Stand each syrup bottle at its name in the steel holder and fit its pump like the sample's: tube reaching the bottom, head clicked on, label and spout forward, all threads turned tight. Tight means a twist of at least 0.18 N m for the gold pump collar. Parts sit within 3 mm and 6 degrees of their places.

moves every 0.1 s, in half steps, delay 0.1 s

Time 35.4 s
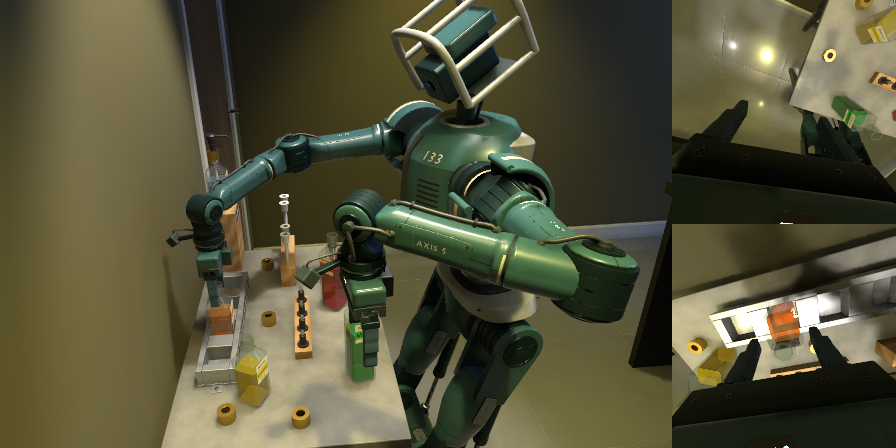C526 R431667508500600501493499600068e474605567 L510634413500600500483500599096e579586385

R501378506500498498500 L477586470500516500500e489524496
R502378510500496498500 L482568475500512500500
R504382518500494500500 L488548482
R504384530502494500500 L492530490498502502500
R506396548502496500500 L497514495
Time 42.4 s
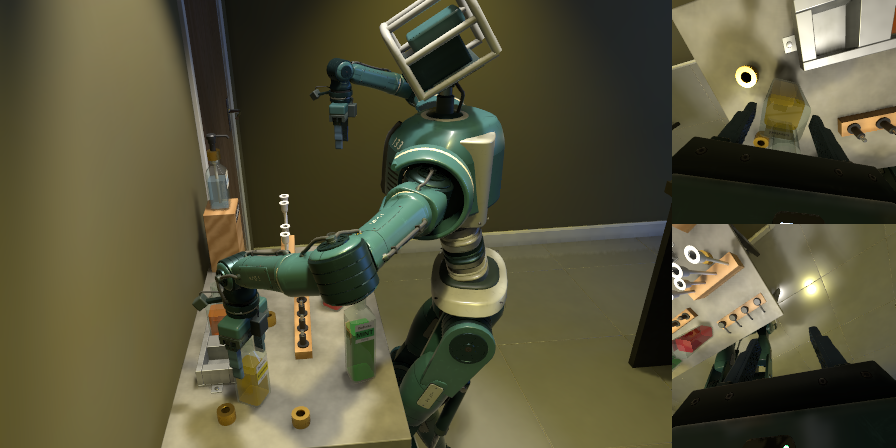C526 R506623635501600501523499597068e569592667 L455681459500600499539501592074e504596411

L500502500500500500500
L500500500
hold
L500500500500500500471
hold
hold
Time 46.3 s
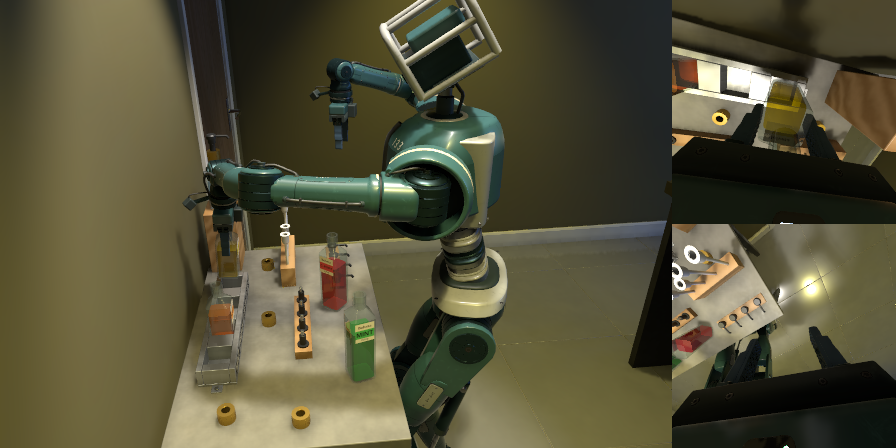C526 R506623635501600501523499597068e569592667 L427665554492599507492492599056e466594485

hold
hold
L500500500
L502504500
L502508500
L500508500
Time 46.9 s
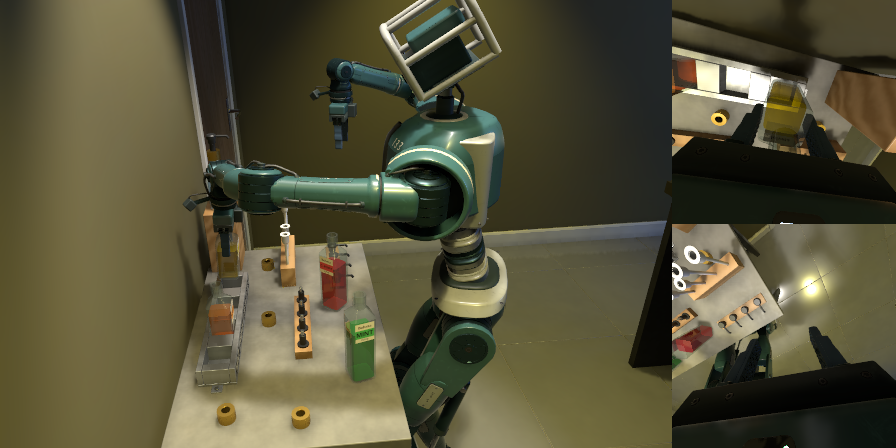C526 R506623635501600501523499597068e569592667 L427666554492599507492492599056e466595485

L500508500
L500508500
L502508500
L502508500
L500508500
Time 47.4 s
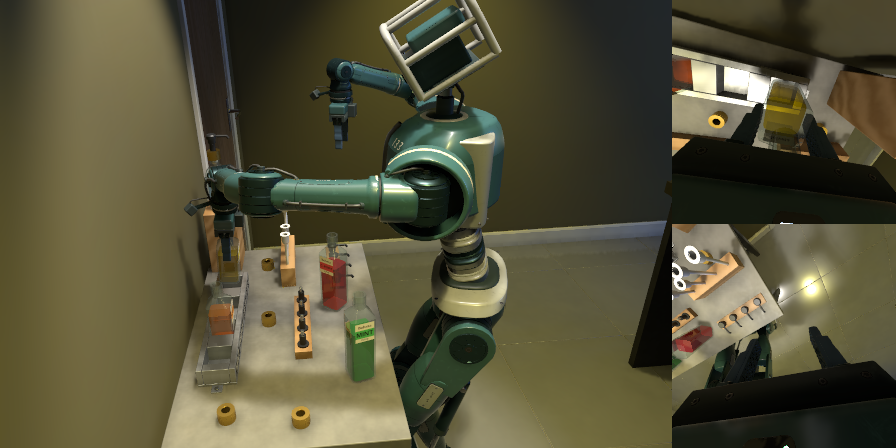C526 R506623635501600501523499597068e569592667 L428669554492599507492492599056e466597485

L500506500
L500506500
L503502497
L505500497
L507496494
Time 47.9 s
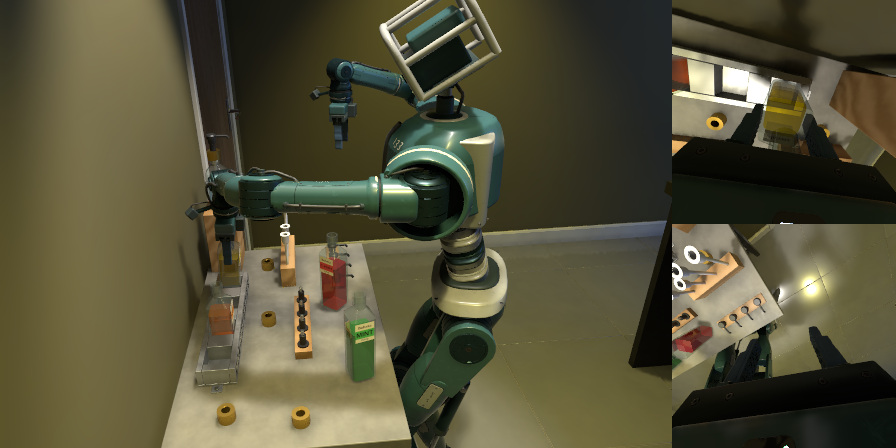C526 R506623635501600501523499597068e569592667 L428671554492599507492492599056e466598485

L507496494
L505498495498500500500
L505502497
L503506497495500497500
L500508498494500493500
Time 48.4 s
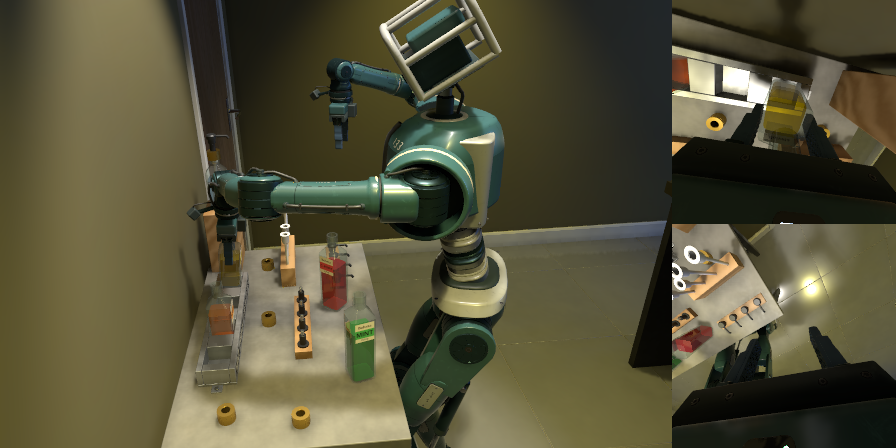C526 R506623635501600501523499597068e569592667 L428672554490599508492491599056e466598483

L500508500492500491500
L500508500492500491500
L498508500492500493500
L498506500492500493500
L498506500492500493500
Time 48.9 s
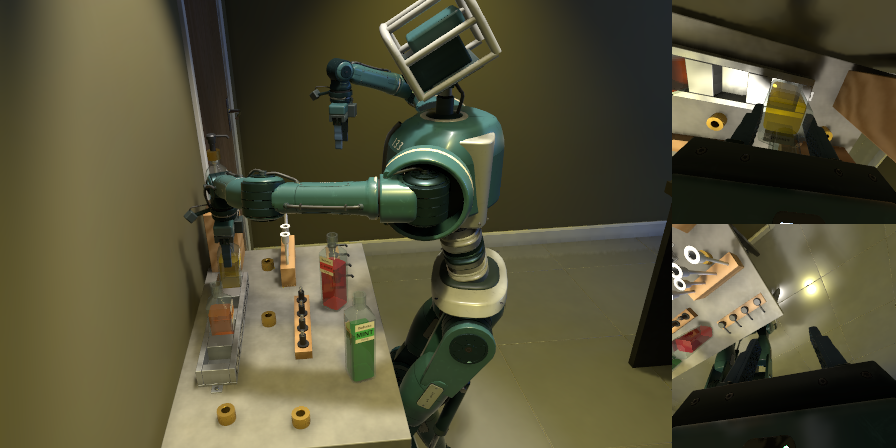C526 R506623635501600501523499597068e569592667 L427674554495600503492496600056e466600488

L498506500495500495500
L500508500497500497500
L500508500
L498508500498500498500
L497508503497500497500
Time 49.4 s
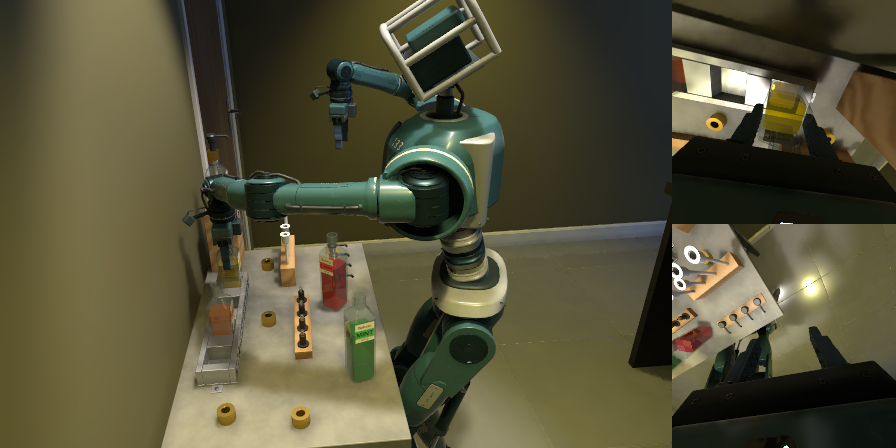C526 R506623635501600501523499597068e569592667 L427677555499600501492499600056e467603493

L498508502498500498500
L500508502
L500508500
L500508500
L500506500
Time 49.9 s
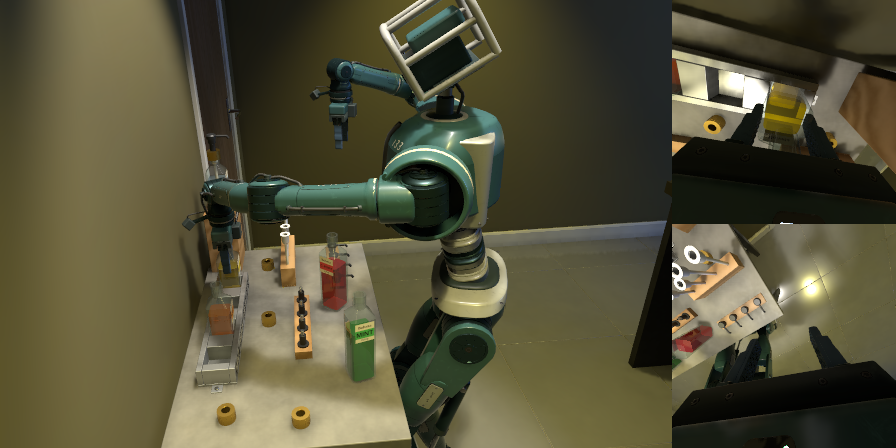C526 R506623635501600501523499597068e569592667 L426680555499600499492500600056e468605495

L500506500
L500506500
hold
hold
L500498500
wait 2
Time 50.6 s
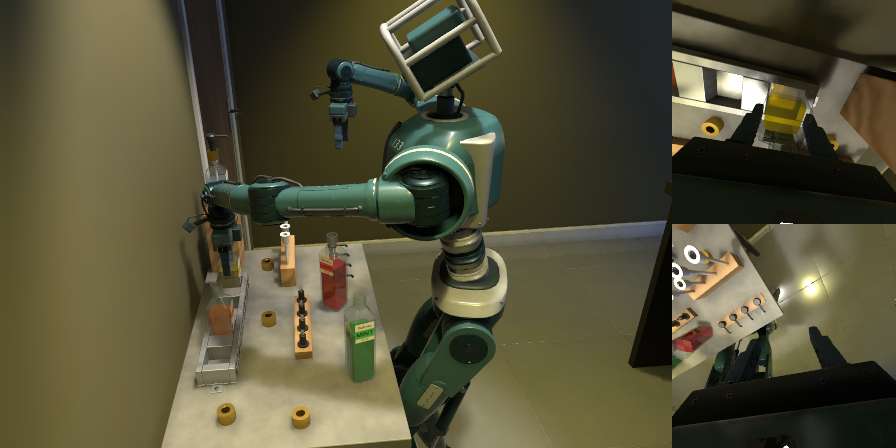C526 R506623635501600501523499597068e569592667 L426681555499600499492501600056e468606496

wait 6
L500500500500500500512
hold
hold
hold
hold
hold
L502486500500500500528
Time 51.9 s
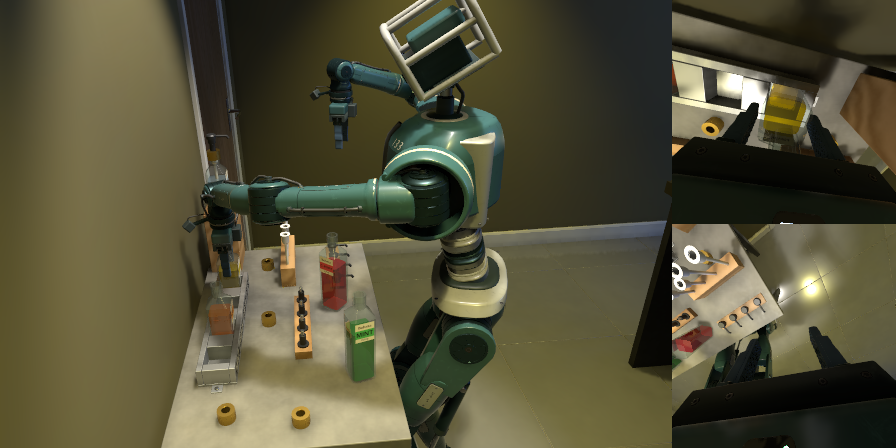C526 R506623635501600501523499597068e569592667 L426681555499600499492500600068e468606496

L502466500
L500432498
L508408498500504500500
L537408492500526500500e494438460
L567422488500550498500
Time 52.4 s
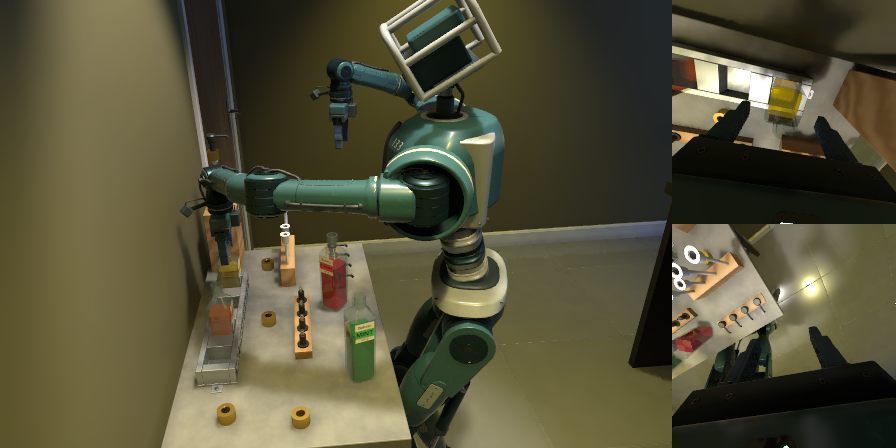C526 R506623635501600501523499597068e569592667 L427668555499600500493500600095e467599492

L578444483500568498500
L580462483500580500500
L581472485500586500500
L581474485500588498500e503478467
L581474485498588498500
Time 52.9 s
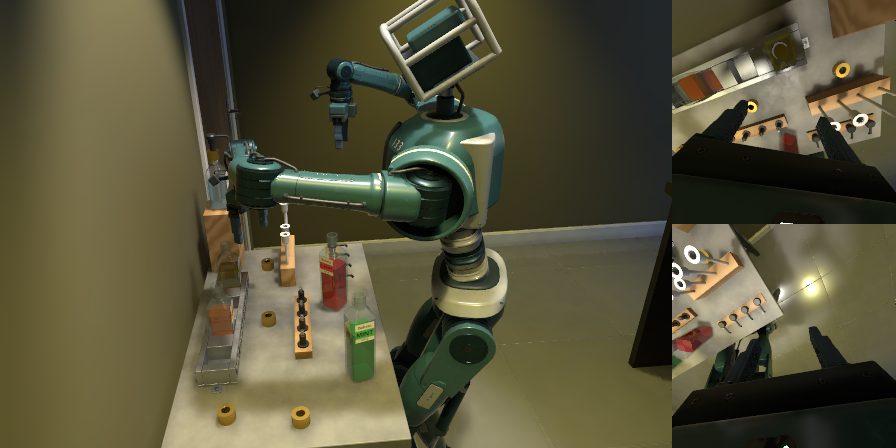C526 R506623635501600501523499597068e569592667 L447653551499600500555501584096e466589478

L581474485500588500500
L581476485500586498500
L581476485500586498500e503488487
L581474485500586498500e504486489
L581474485500586500500e504484491
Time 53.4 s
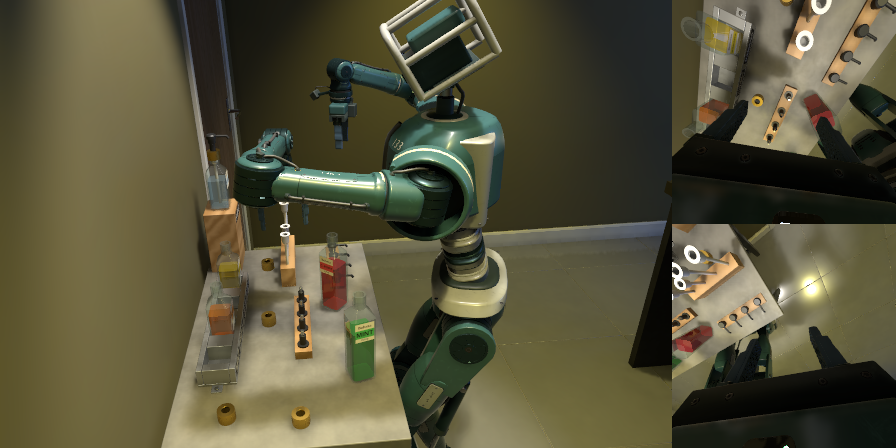C526 R506623635501600501523499597068e569592667 L472645546500600500600500508096e467584471

L586476484500586500500
L588482483500580498500
L579504485498558498500
L561526489498534500500
L534532495500514500500
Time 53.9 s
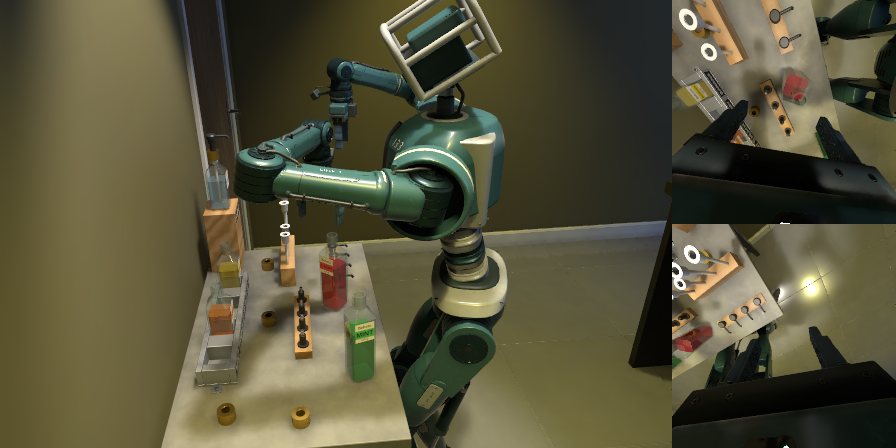C526 R506623635501600501523499597068e569592667 L492641542499600500584500445096e468582472

L512530498
L502518500500500498500
L500506500
hold
hold
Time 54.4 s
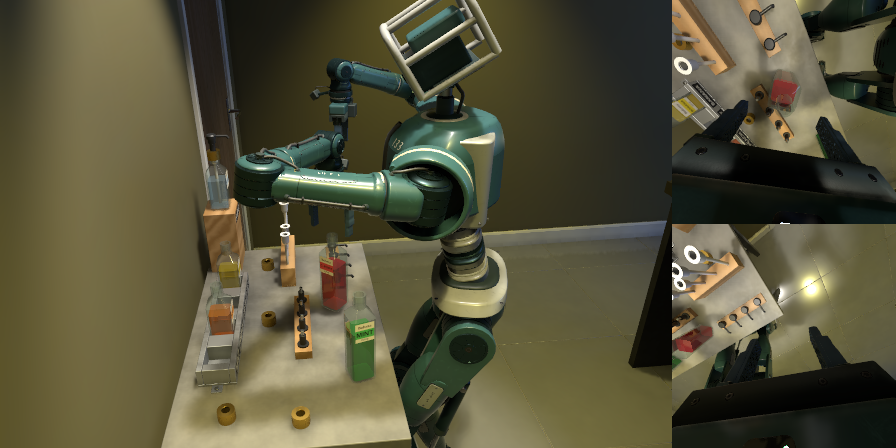C526 R506623635501600501523499597068e569592667 L497647542500600500580500440096e467585473

hold
L500512502
L500524502
L500536502
L500544500
L500538500
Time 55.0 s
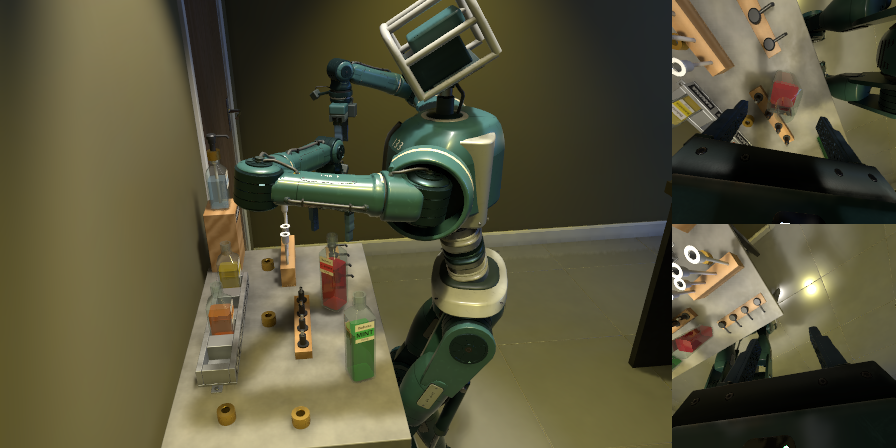C526 R506623635501600501523499597068e569592667 L497652542500600500580500440096e466588474

L500524500e498510502
L500512500e500496502
Le500498500
hold
hold
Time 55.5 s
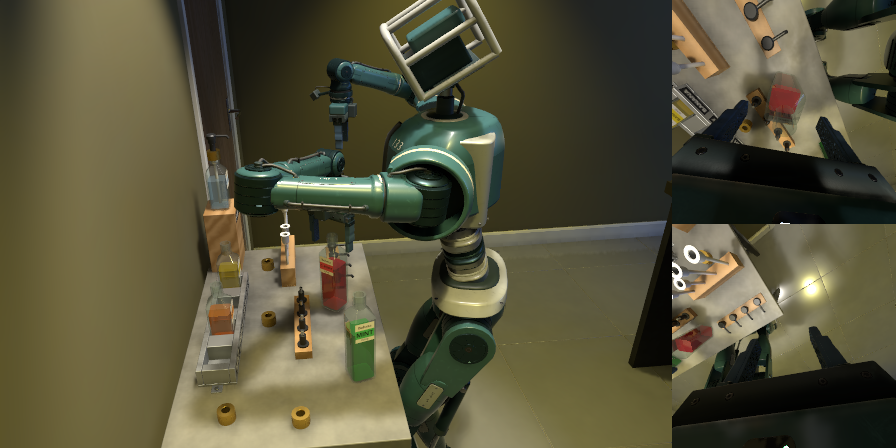C526 R506623635501600501523499597068e569592667 L497658542500600499580500440096e466591474

hold
L500512500500500500478
L500526500
L500542502502500500500
L500550502
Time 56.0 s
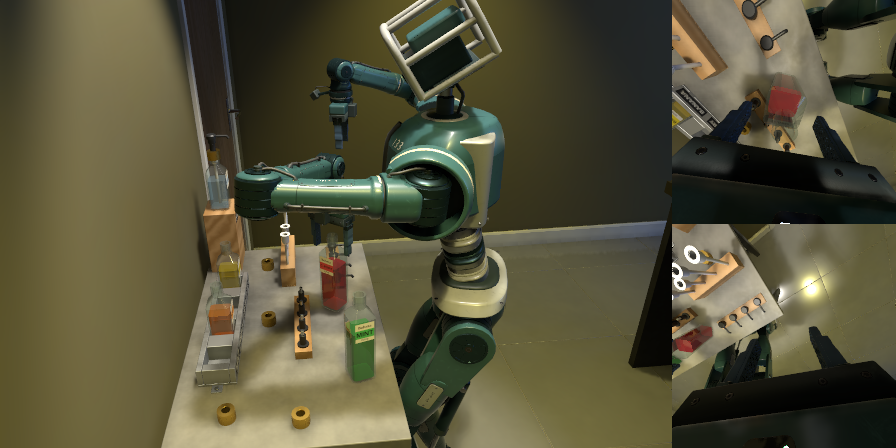C526 R506623635501600501523499597068e569592667 L497662542500600500580500440082e466593475

L502542500
L500526500
L500512498
L500504500
hold
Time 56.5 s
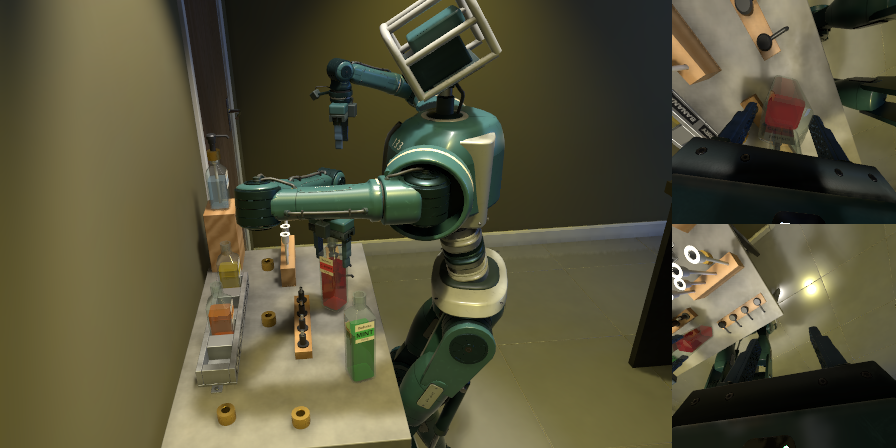C526 R506623635501600501523499597068e569592667 L497670542500600500580500440074e466598475

hold
L500500500500500500471
hold
hold
hold
hold
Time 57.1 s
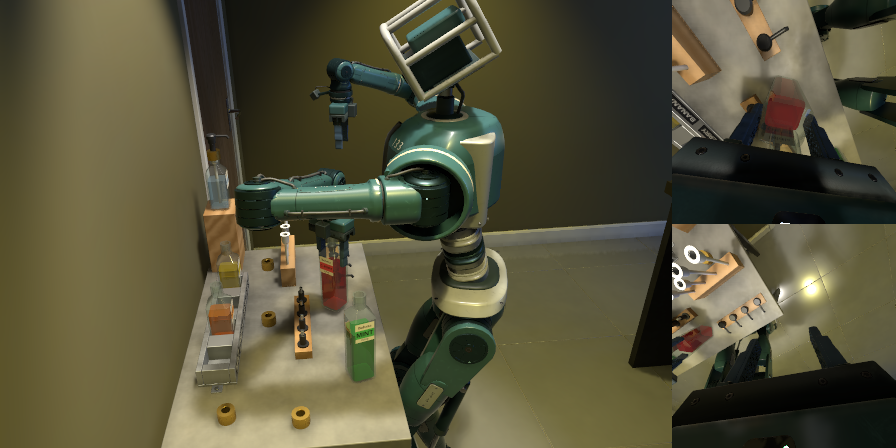C526 R506623635501600501523499597068e569592667 L497670542500600500580500440056e466598475

hold
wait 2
L500486500
L500468500
L498438500500492502500
L496412499500480502500e503448487
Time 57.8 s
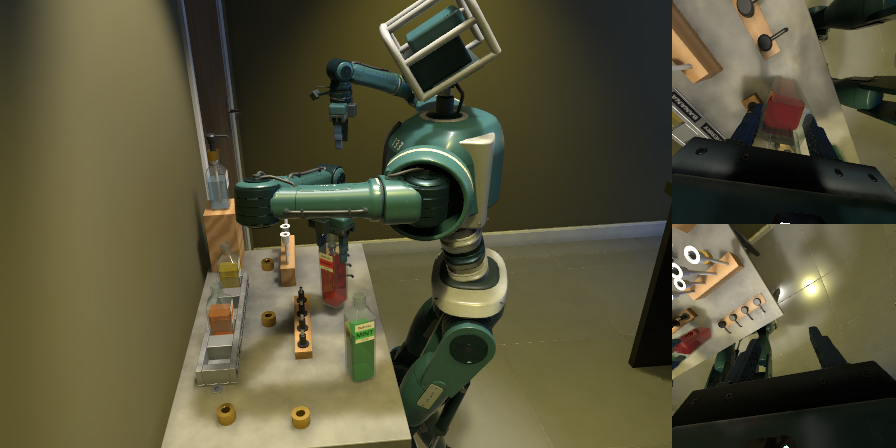C526 R506623635501600501523499597068e569592667 L497666542500600500580500440056e466597475

L485400495502456502500e507442476
L471406490502432502500e511444467
L456436485503426503500e510464461
L443468481505430503500e511482455
L428486480504428501500e510490453
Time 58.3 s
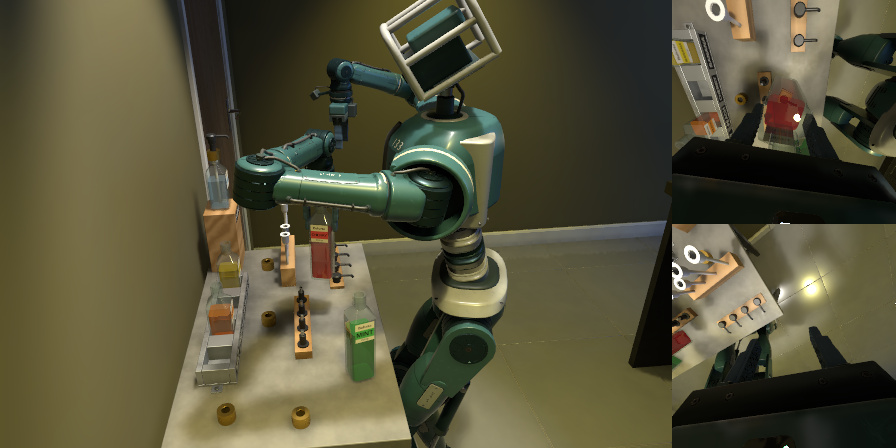C526 R506623635501600501523499597068e569592667 L489645539498600502599503489056e468584468

L418492481504422501500e510498459
L415494483506420501500e509502463
L415494483506418501500e508500470
L415492483506418501500e506500480
L415492485506418501500e505500485
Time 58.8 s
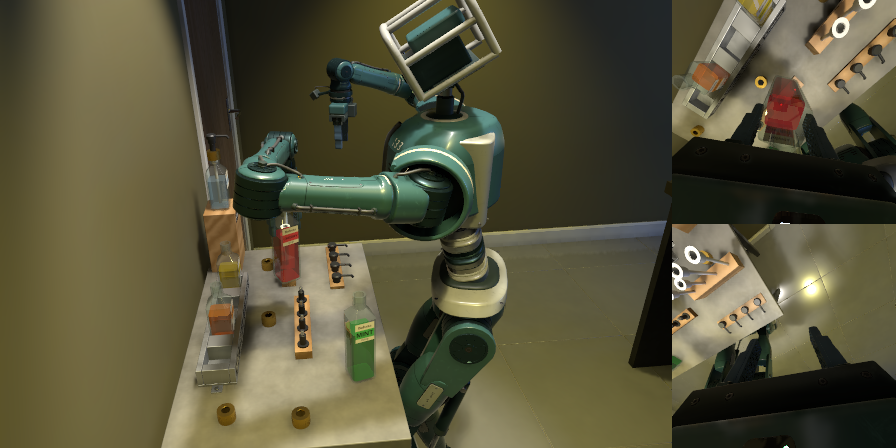C526 R506623635501600501523499597068e569592667 L464643534495600504574501567056e470584456

L416492487508418498500e502504491
L413492486508420498500e501502496
L409496485508420500500e500500500
L409504485508424500500e497508505
L420520488506444499500e494512511
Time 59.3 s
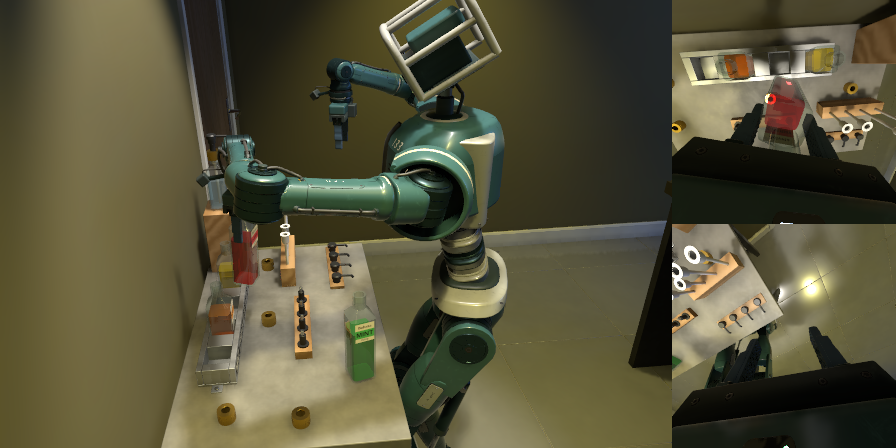C526 R506623635501600501523499597068e569592667 L439644530492599507507494600056e470585455

L439534491504468499500
L466534495502486502500
L492526500
L503512503
hold
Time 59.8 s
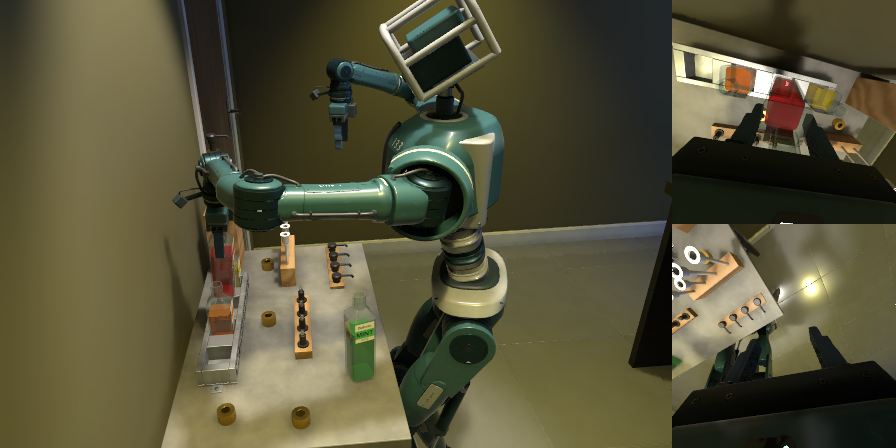C526 R506623635501600501523499597068e569592667 L430652528491599507491492599056e469589457

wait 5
L502494500
hold
hold
hold
L500498500
L500502500
L500506500
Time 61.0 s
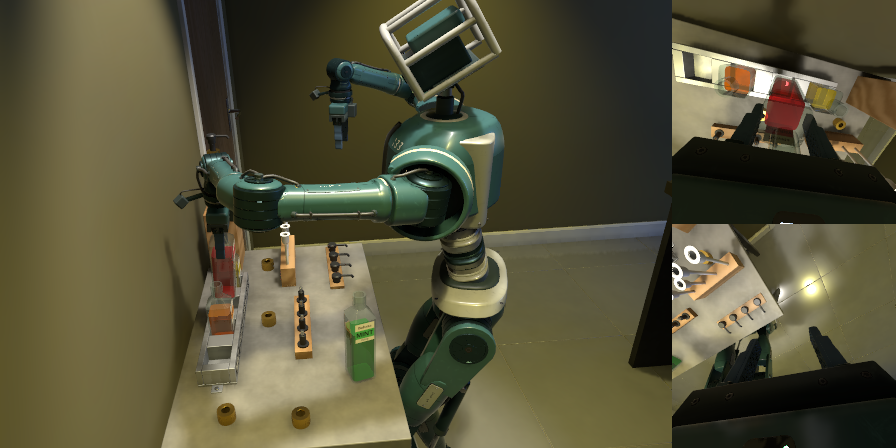C526 R506623635501600501523499597068e569592667 L431652528491599507492492599056e469590457

L500508502
L502508502
L502506500
L500506498
L500506500
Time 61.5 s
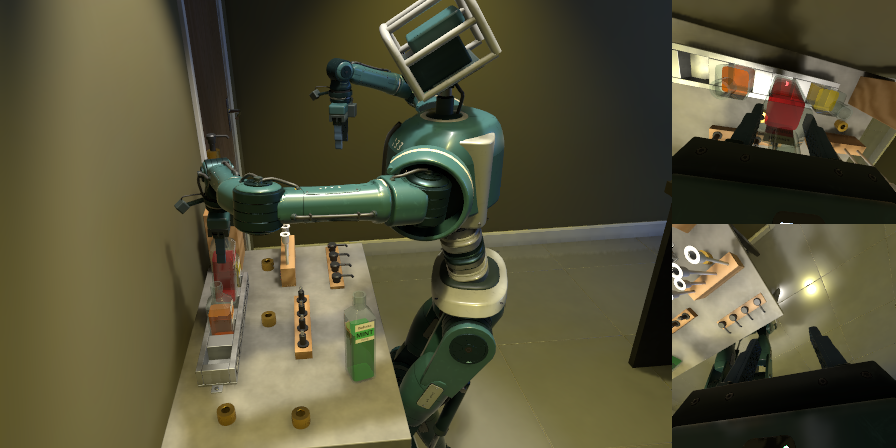C526 R506623635501600501523499597068e569592667 L431656528491599507492492599056e469591457

L500506500
L502506500
L502506500
L502502500
L505498497
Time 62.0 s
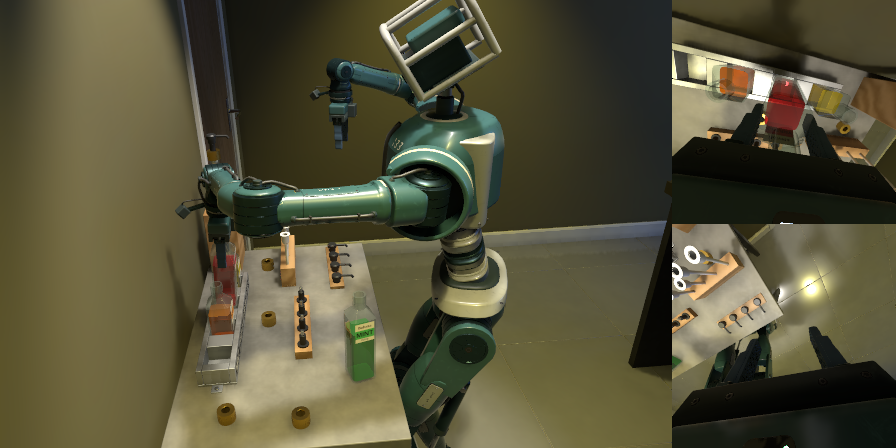C526 R506623635501600501523499597068e569592667 L431659528491599507492492599056e469593457

L507496494
L507496494
L507498496
hold
L502502500497500495500
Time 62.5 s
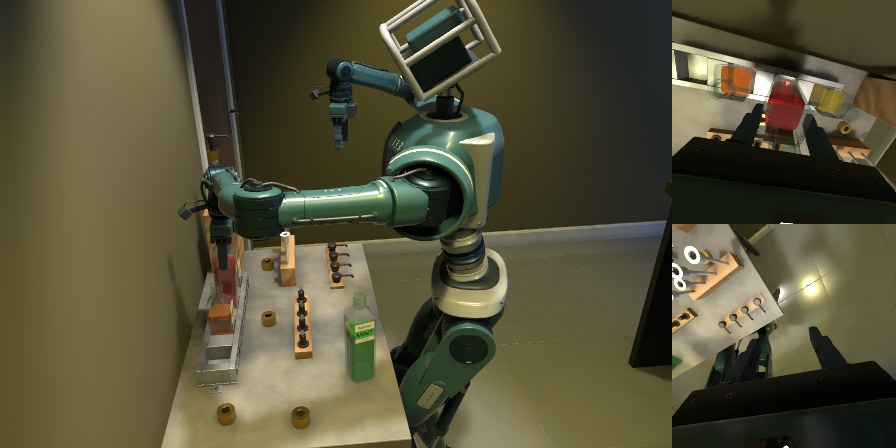C526 R506623635501600501523499597068e569592667 L432659527489599508492491599056e469593456

L500504502494500493500
L498504502494500493500
L498504502494500493500
L499504504494500493500
L499504504494500493500
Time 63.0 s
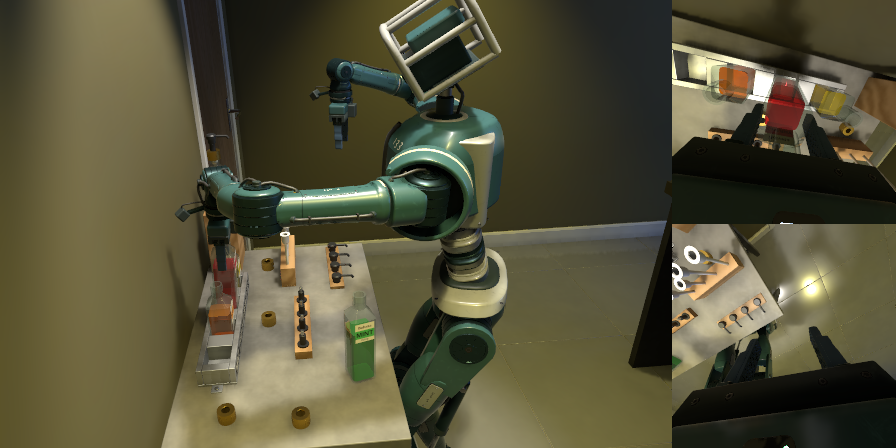C526 R506623635501600501523499597068e569592667 L430661529493600504492495600056e468594460

L498504502494500493500
L498504502496500493500
L497504503496500493500
L499504504
L499504504497500497500
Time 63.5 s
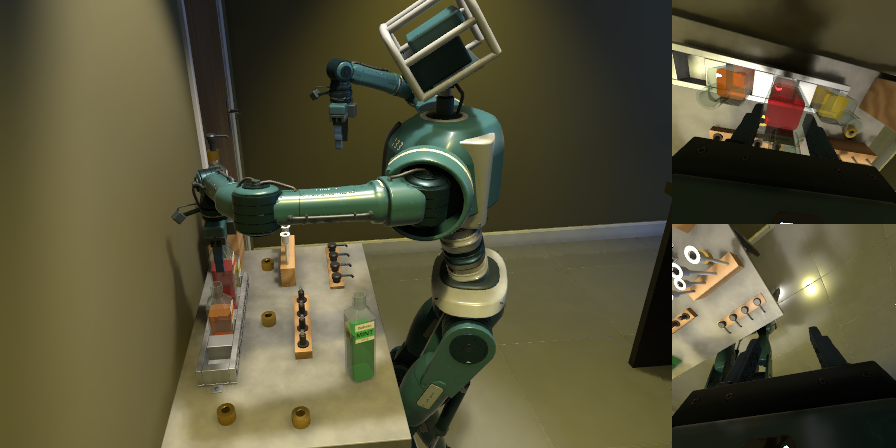C526 R506623635501600501523499597068e569592667 L429663530497600501492498600056e467595463

L499504504497500497500
L499506504
L498506502500500498500
L498506502500500498500
L500506502
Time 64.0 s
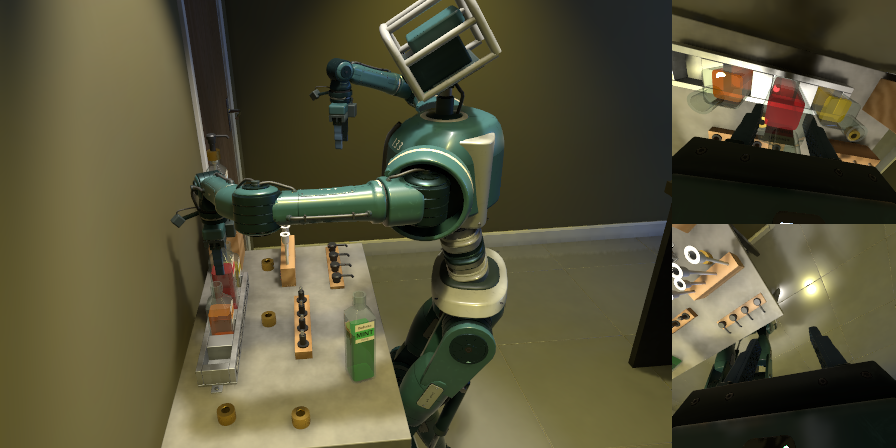C526 R506623635501600501523499597068e569592667 L428665530499600500492500600056e466597466

L500506500
L500506500
L500506500e499498504
L500506500e497498507
L500504500e500502500
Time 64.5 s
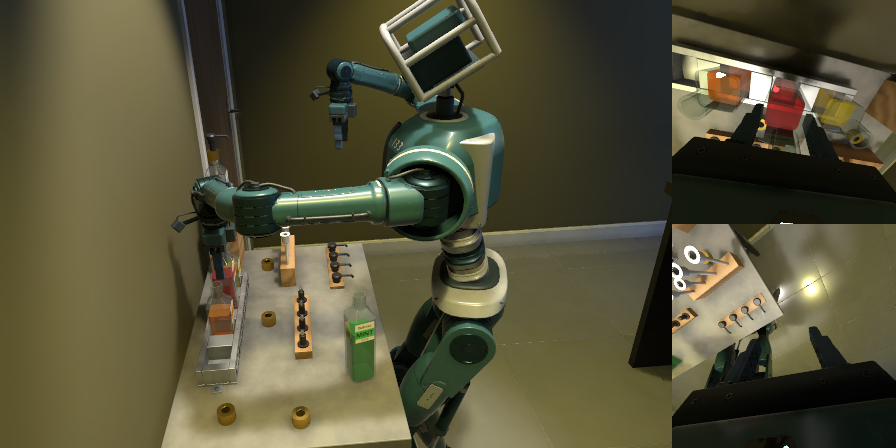C526 R506623635501600501523499597068e569592667 L428669530499600499492501600056e466598467

Le500504498
hold
L500502500
hold
L500496500
hold
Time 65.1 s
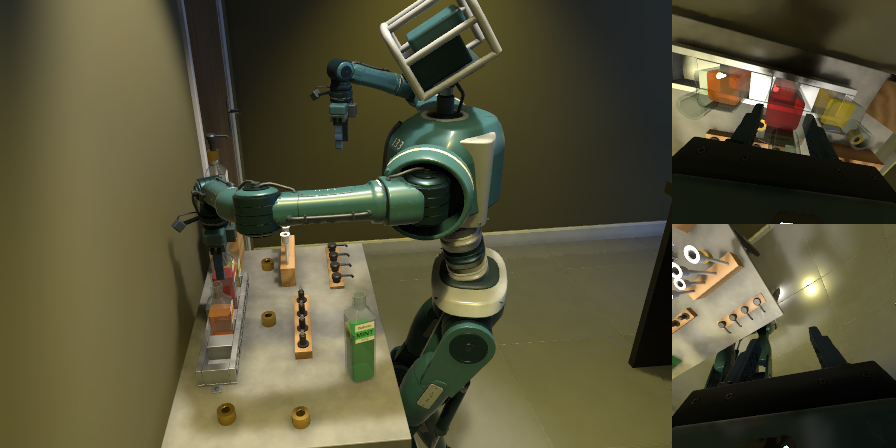C526 R506623635501600501523499597068e569592667 L428669531499600499492501600056e466598468

hold
L500496500500500500500
hold
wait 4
L500500500500500500512
hold
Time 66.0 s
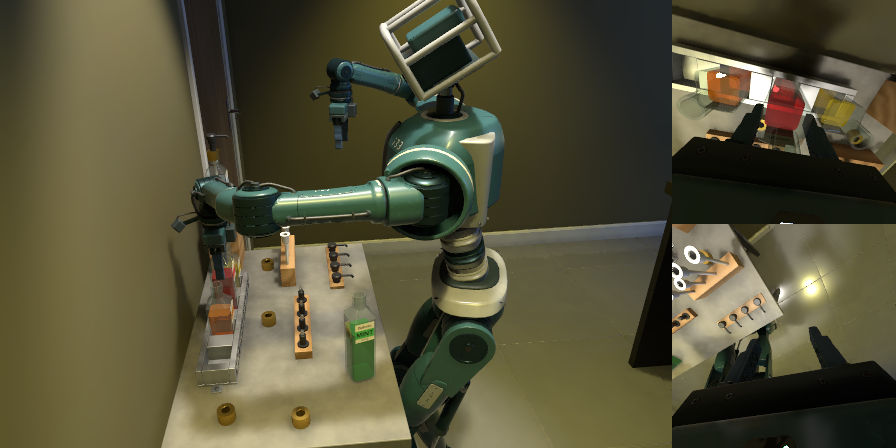C526 R506623635501600501523499597068e569592667 L428669530499600499492501600057e466598468

hold
hold
hold
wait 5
L500488500500500500528
L500470500
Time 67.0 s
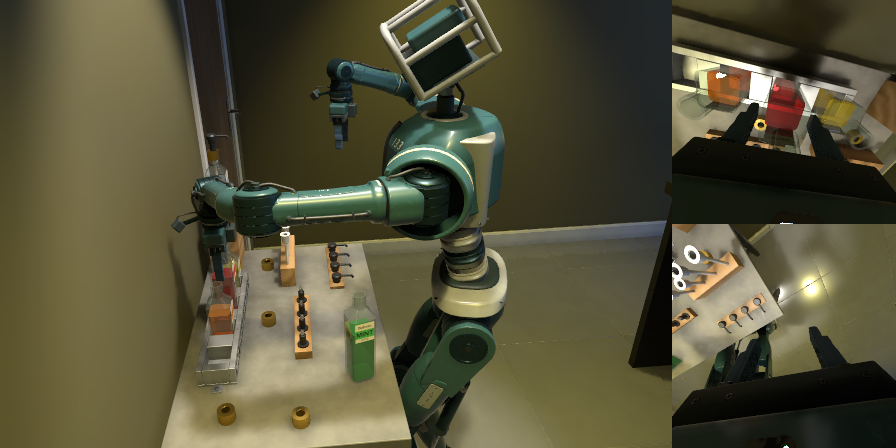C526 R506623635501600501523499597068e569592667 L428669530499600499492501600068e466598468

L500438500
L504412499500502500500
L522414495500510500500
L545432490500522500500e511460467
L568456483500546500500e515470454
